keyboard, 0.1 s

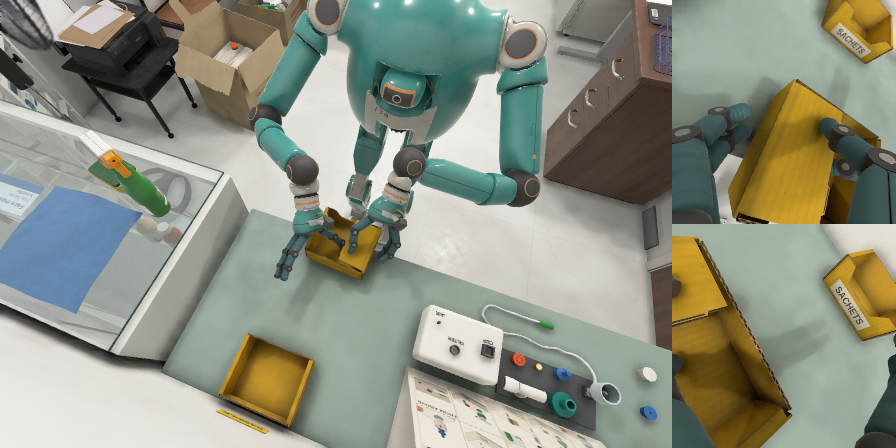R -45 748 257, 12 65 -75, -71 -47 -52, 126, tips 0 -100 127, 12 101 130, -12 102 129. L 85 735 288, -35 70 -62, -91 -41 5, 68, tips 0 44 145, 12 -41 147, -12 -41 147. Base. Camera 1651, 1 90 44, 100 -1 0

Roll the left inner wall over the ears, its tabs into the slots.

L> a1 f4 s4 k2 e2 l3
